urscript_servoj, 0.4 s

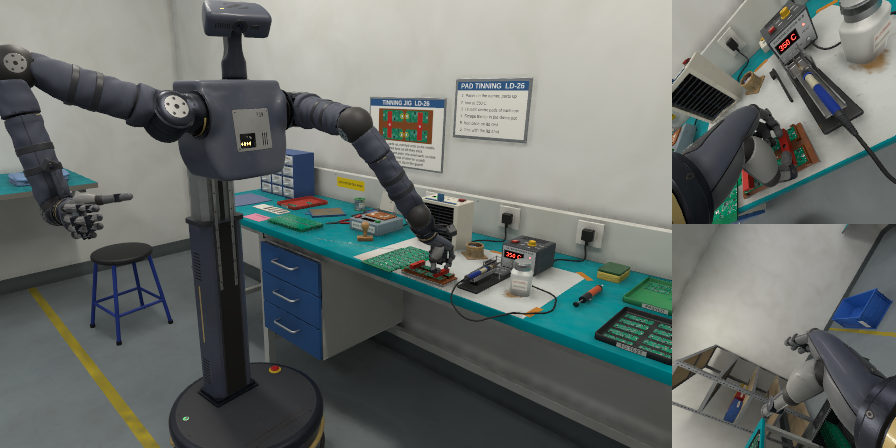R joints 30 118 -111 123 82 83 89, 275 -480 360, 79 59 15, 60 -80 -2, 96, tips 15 -12 123, 21 106 124, 4 106 125, -13 107 122, -28 104 102. L joints 88 -19 146 78 -12 19 -66, 528 365 32, 1 1 -100, -8 -100 -1, 14, tips 18 -26 105, 17 -67 107, 6 -44 74, -10 -40 66, -21 -39 60. Torso joints 757. Base. Camera 1221 -856 579, -65 71 -28, 74 68 -1
servoj([0.5300, 2.0534, -1.9301, 2.1512, 1.4320, 1.4494, 1.5511]) # right
rq_move(0) # right
set_thumb([0.015, -0.012, 0.123]) # right
set_index([0.021, 0.106, 0.124]) # right
set_middle([0.004, 0.106, 0.125]) # right
set_ring([-0.013, 0.107, 0.122]) # right
set_little([-0.028, 0.104, 0.102]) # right
servoj([1.5305, -0.3232, 2.5555, 1.3677, -0.2073, 0.3229, -1.1443]) # left
rq_move(217) # left
set_thumb([0.018, -0.026, 0.105]) # left
set_index([0.017, -0.067, 0.107]) # left
set_middle([0.006, -0.044, 0.074]) # left
set_ring([-0.010, -0.040, 0.066]) # left
set_little([-0.021, -0.039, 0.060]) # left
set_torso([0.757])
set_base([0.000, 0.000, 0.0000])

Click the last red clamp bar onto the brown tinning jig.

servoj([0.5300, 2.0566, -1.9232, 2.1593, 1.4354, 1.4403, 1.5450]) # right
servoj([1.5051, -0.3076, 2.5609, 1.3344, -0.2066, 0.3347, -1.1469]) # left
rq_move(238) # left
set_thumb([0.018, -0.031, 0.104]) # left
set_index([0.018, -0.061, 0.105]) # left
set_middle([0.006, -0.044, 0.069]) # left
set_ring([-0.010, -0.040, 0.061]) # left
set_little([-0.020, -0.040, 0.055]) # left
